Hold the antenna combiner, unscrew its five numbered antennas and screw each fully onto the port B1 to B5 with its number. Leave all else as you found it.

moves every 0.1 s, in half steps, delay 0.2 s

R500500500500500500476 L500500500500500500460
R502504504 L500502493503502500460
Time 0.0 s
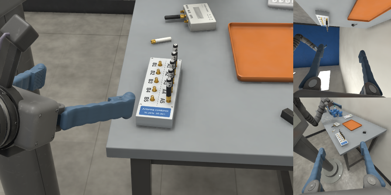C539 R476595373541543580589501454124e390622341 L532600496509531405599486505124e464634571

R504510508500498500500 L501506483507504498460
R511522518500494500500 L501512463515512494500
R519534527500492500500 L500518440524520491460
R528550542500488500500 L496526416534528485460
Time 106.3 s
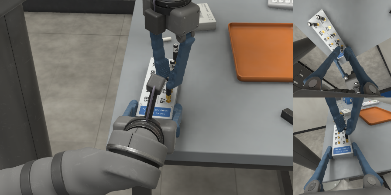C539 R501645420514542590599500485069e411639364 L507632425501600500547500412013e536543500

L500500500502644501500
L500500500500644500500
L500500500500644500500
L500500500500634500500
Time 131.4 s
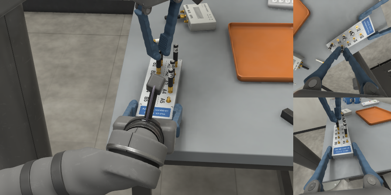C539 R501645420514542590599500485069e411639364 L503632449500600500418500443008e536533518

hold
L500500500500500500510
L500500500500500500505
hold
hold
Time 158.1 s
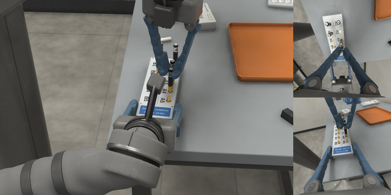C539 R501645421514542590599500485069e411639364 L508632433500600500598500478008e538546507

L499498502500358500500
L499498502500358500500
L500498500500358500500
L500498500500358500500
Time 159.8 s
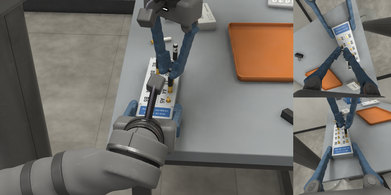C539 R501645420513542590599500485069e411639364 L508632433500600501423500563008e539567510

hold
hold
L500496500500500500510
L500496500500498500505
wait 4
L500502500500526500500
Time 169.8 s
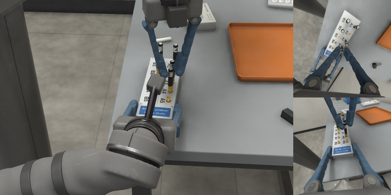C539 R501645420513542590599500485069e411639364 L508632433501600500600499498014e538545508

L500500500502642501500
L500498500499642502500
L500500500499642502500
L500500500499642502500
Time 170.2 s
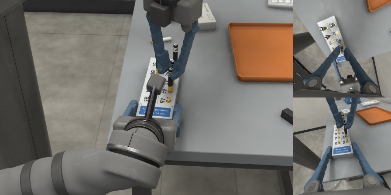C539 R501645420513542590599500485069e411639364 L508632433500600500556500417014e537540506

L500500500500642500500
L500500500500642500500
L500500500500642500500
L500500500500642500500
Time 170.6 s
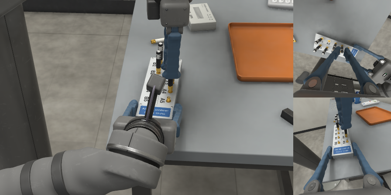C539 R501645420513542590599500485069e411639364 L508632433500600500484500401014e536536506

L500500500500634500500
L500500500500596500500
hold
hold
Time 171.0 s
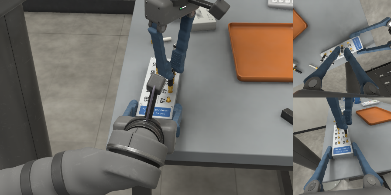C539 R501645420513542590599500485069e411639364 L508632433500600500416500445014e535533505

hold
hold
L500500500500500500487
hold
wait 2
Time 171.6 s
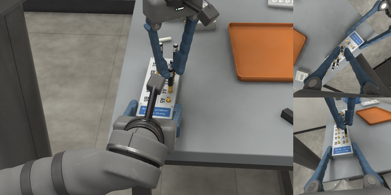C539 R501645420513542590599500485069e411639364 L508632433500600500410500456014e534533505

hold
hold
L500500500501492498500
L500500500501452498500
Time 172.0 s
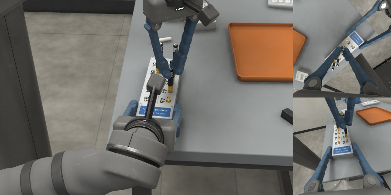C539 R501645420513542590599500485069e411639364 L508632433500600500410500456008e534533505

L500500500500406500500
L500500500500374500500
L500500500500362500500
L500500500500358500500
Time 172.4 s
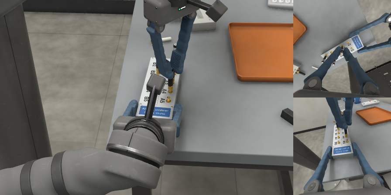C539 R501645420513542590599500485069e411639364 L508632433500600500437500422008e535534505

L500500500500358500500
L500500500500358500500
L500500500500358500500
L500500500500358500500
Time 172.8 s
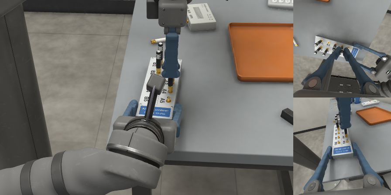C539 R501645420513542590599500485069e411639364 L508632433500600500517500402008e536538506

L500500500500358500500
L500500500500358500500
L500500500498358499500
L500500500498358499500
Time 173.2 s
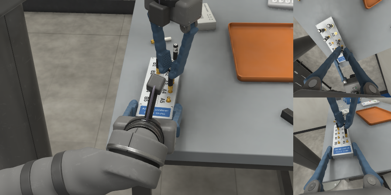C539 R501645420513542590599500485069e411639364 L508632433500600501591500458008e537543507

L500500500500358500500
L500500500500358500500
L500500500500356500500
L500500500500358500500
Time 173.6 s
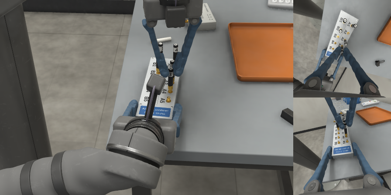C539 R501645420513542590599500485069e411639364 L508632433500600500591500541008e539548508

L500500500500358500500
L500500500500358500500e504530505
L500500500500358500500
L500500500500358500500
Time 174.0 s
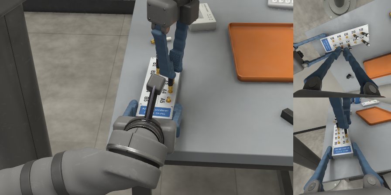C539 R501645420513542590599500485069e411639364 L508632433500600500538500592008e539555509

L500500500500358500500
L500500500500358500500
L500500500500364500500
L500500500500404500500
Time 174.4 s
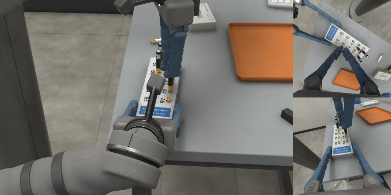C539 R501645420514542590599500485069e411639364 L508632433500600500455500589008e540561510

hold
hold
hold
hold
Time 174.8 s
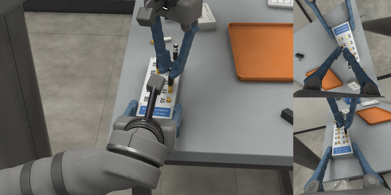C539 R501645420514542590599500485069e411639364 L508632433500600500423500563008e540565510

L500500500500500500510
L500500500500500500505
hold
hold
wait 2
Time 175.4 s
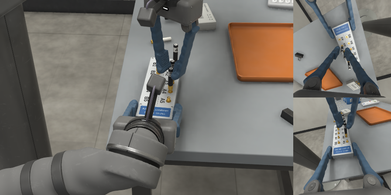C539 R501645420513542590599500485069e411639364 L508632433500600500422500563019e540565510

L500500500500508500500
L500500500500548500500
L500500500500592500500
L500498500500626500500
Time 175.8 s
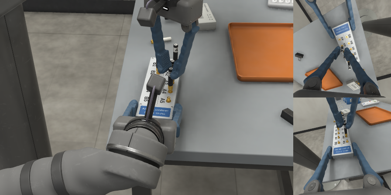C539 R501645420514542590599500485069e411639364 L508632433500600500424500565014e540564510

L499498502500638500500
L500500500500642500500
L500500500500642500500
L500500500500642500500
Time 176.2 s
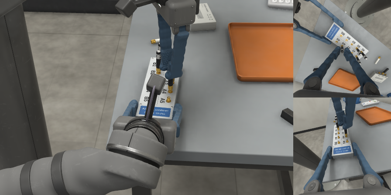C539 R501645420514542590599500485069e411639364 L508632433500600500487500599014e539557510

L500500500500642500500
L500500500499642502500
L500500500500642500500
L500500500500642500500
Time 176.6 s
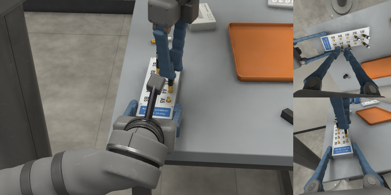C539 R501645420514542590599500485069e411639364 L508632433500600500574500567014e539550509

L498498499500642500500
L500498500502642501500
L500500500502642501500
L500500500500642500500
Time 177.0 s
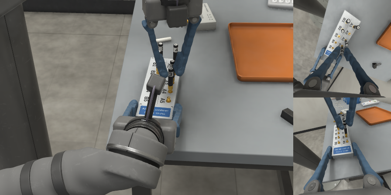C539 R501645420514542590599500485069e411639364 L508632433500600500599500488014e538544507

L500500500499642502500
L500500500500642500500
L500500500500642500500
L500500500500642500500
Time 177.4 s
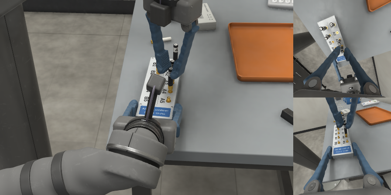C539 R501645420514542590599500485069e411639364 L508632433500600500564500423014e537540507

L500500500500642500500
L500498500500642500500
L500500500500642500500
L500500500502642501500
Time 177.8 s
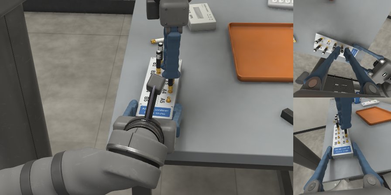C539 R501645420514542590599500485069e411639364 L508632433500600500484500401014e535535505

L500500500500634500500
L500500500500596500500
L500500500500550500500
hold
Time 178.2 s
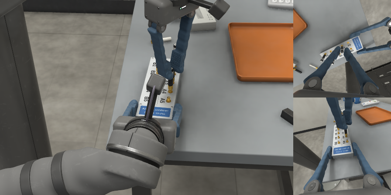C539 R501645420514542590599500485069e411639364 L508632433500600500417500445014e534532505

hold
hold
L500500500500500500487
hold
hold
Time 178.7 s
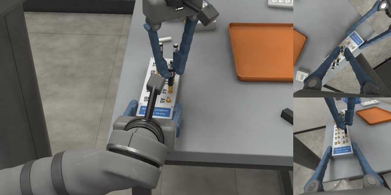C539 R501645420514542590599500485069e411639364 L508632433500600500410500457014e534532504

hold
hold
hold
L500498500500492500500
L500498500500452500500
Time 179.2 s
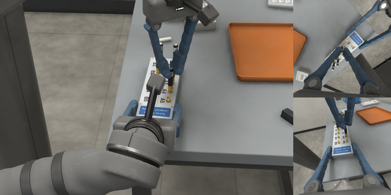C539 R501645420514542590599500485069e411639364 L508632433500600500410500457008e534532504

L500498500500406500500
L500498500500374500500
L500498500500362500500
L500498500500358500500
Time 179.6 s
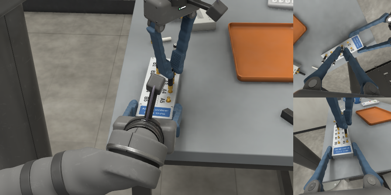C539 R501645420514542590599500485069e411639364 L508632433500600500446500416008e535534505

L500498500500358500500
L500498500500358500500
L500498500500358500500
L500498500500356500500
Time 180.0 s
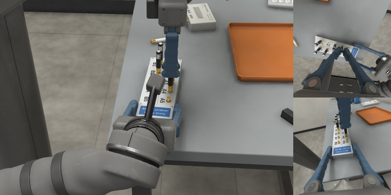C539 R501645420514542590599500485069e411639364 L508632433500600500528500404008e536538506

L500498500500356500500
L500498500500358500500
L500498500500358500500
L500498500500358500500
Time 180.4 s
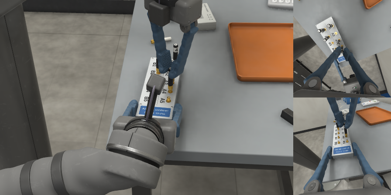C539 R501645420514542590599500485069e411639364 L508632433500600500586500449008e537542507

L500498500500358500500
L500498500500358500500
L500498500498358499500
L500498500498358499500
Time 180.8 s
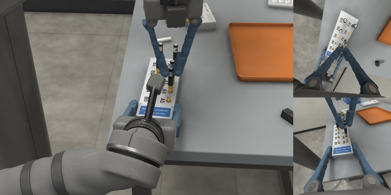C539 R501645420514542590599500485069e411639364 L508632433500600501591500542008e538548508

L500498500500358500500
L500498500500358500500
L500498500500358500500
L500498500500358500500
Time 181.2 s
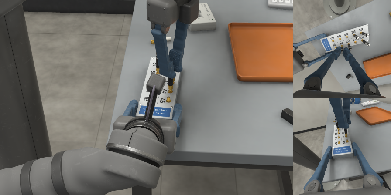C539 R501645420514542590599500485069e411639364 L508632433500600500538500592008e539554509

L500498500500358500500
L500500500500358500500e500536503
L500498500500366500500
L500498500500404500500
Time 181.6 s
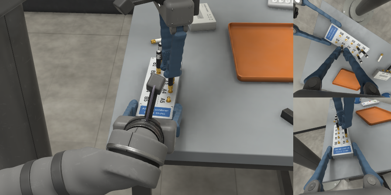C539 R501645420514542590599500485069e411639364 L508632433500600500446500584008e540561510

L500496500
L500496500500484500500
L500494500
hold
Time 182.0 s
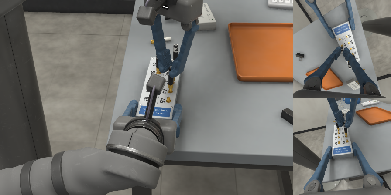C539 R501645420514542590599500485069e411639364 L508631433500600500422500563008e540564510

hold
hold
L499486502
L496472502
L490466510
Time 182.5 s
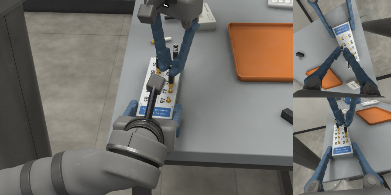C539 R501645420514542590599500485069e411639364 L508630433500600500422500563008e540563510

L483472522
L472486537
L465496546
L470512540
